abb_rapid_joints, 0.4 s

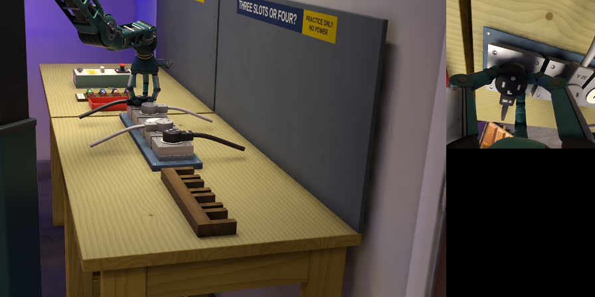R joints -5 41 50 18 -57 150, 641 73 83, -4 -1 -100, -87 -50 4, 41, tips 0 -47 152, 15 9 151, -19 11 152. Torso joints 811. Base. Camera -1113 -1110 568, 86 43 -29, 46 -89 5
MoveAbsJ [-4.6,40.6,49.9,18.3,-57.1,149.7], vmax, fine, tool0;
g_MoveTo 41.2;
Set_thumb [0.0,-47.1,151.9];
Set_index [15.3,8.8,151.0];
Set_middle [-19.0,11.0,151.9];
Set_torso [811.2];
Set_base [0.0,0.0,0.0];

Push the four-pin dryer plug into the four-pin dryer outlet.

MoveAbsJ [-4.6,40.5,50.6,18.3,-57.6,149.9], vmax, fine, tool0;
g_MoveTo 26.6;
Set_thumb [0.0,-18.5,143.5];
Set_index [-13.6,-7.6,129.5];
Set_middle [10.9,-6.0,130.4];
Set_base [0.2,0.0,0.0];
